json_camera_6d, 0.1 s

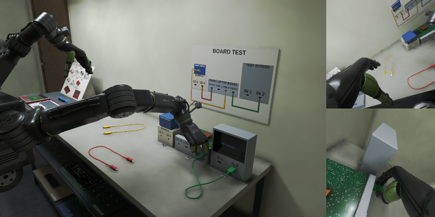R 151 188 937, 12 92 37, 57 24 -78, 15, tips 12 31 124, 24 59 126, 7 62 125, -10 40 60, -21 38 54. L -362 -152 992, 0 95 31, -62 24 -75, 96, tips 15 12 123, 21 -106 124, 4 -106 125, -13 -107 122, -28 -104 102. Base. Camera 521, 0 -95 -31
{"right": {"position": [0.151, 0.188, 0.937], "rotation": [0.811, -0.306, 0.499, 0.573, 0.237, -0.785], "gripper": 0.015, "thumb": [0.012, 0.031, 0.124], "index": [0.024, 0.059, 0.126], "middle": [0.007, 0.062, 0.125], "ring": [-0.010, 0.040, 0.060], "little": [-0.021, 0.038, 0.054]}, "left": {"position": [-0.362, -0.152, 0.992], "rotation": [0.785, 0.192, -0.588, -0.619, 0.244, -0.747], "gripper": 0.096, "thumb": [0.015, 0.012, 0.123], "index": [0.021, -0.106, 0.124], "middle": [0.004, -0.106, 0.125], "ring": [-0.013, -0.107, 0.122], "little": [-0.028, -0.104, 0.102]}, "base": [0.000, 0.000, 0.000]}

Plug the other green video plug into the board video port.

{"right": {"position": [0.152, 0.188, 0.941], "rotation": [0.810, -0.307, 0.499, 0.573, 0.237, -0.784], "gripper": 0.000, "thumb": [0.019, 0.066, 0.108], "index": [0.020, 0.040, 0.118], "middle": [0.006, 0.047, 0.117], "ring": [-0.010, 0.040, 0.059], "little": [-0.020, 0.038, 0.054]}, "left": {"position": [-0.362, -0.152, 0.992], "rotation": [0.786, 0.192, -0.588, -0.619, 0.243, -0.747], "gripper": 0.096, "thumb": [0.015, 0.012, 0.123], "index": [0.021, -0.106, 0.124], "middle": [0.004, -0.106, 0.125], "ring": [-0.013, -0.107, 0.122], "little": [-0.028, -0.104, 0.102]}, "base": [0.000, 0.000, 0.000]}
